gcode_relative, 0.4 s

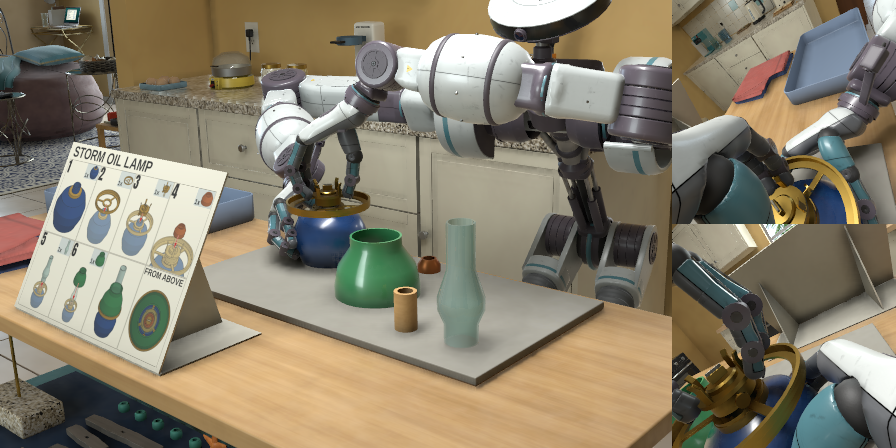R 642 -239 916, 24 86 -45, 97 -26 1, 119, tips 22 -21 149, 30 134 152, 6 124 156. L 639 -221 1010, 1 1 -100, -37 93 0, 50, tips 23 -23 153, 34 -92 155, 9 -94 155. Camera 1973 731 1418, -79 -55 -28, -56 82 -4

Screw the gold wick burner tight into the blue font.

T1 G91 G1 X-0.1 Y-0.2 Z0.0 A0.0 B0.0 C0.0 S114.0
T2 G91 G1 X1.3 Y1.5 Z-1.9 A0.2 B0.1 C-33.8 S34.7
T2 M100 (thumb) -2.3 -0.7 0.1
